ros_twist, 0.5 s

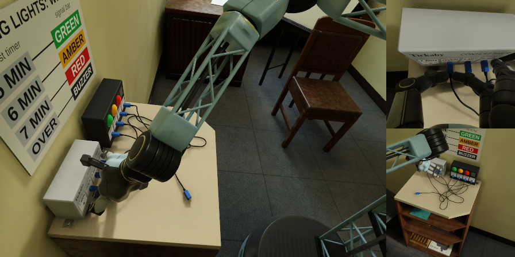R 881 107 44, 59 -2 -81, 7 -99 8, 5, tips 0 -16 158, 30 98 174, 0 13 161, -30 100 174. Camera 625 364 628, 7 -70 -71, -97 -21 11

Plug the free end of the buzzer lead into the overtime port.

twist: {linear: {x: -0.001, y: -0.001, z: 0.000}, angular: {x: 0.00, y: 0.00, z: 0.00}}
gripper: {position: 0.016}
thumb: {thumb_x: 0.000, thumb_y: -0.018, thumb_z: 0.006}
index: {index_x: 0.000, index_y: 0.035, index_z: -0.026}
middle: {middle_x: 0.000, middle_y: 0.029, middle_z: 0.010}
ring: {ring_x: 0.000, ring_y: 0.037, ring_z: -0.026}
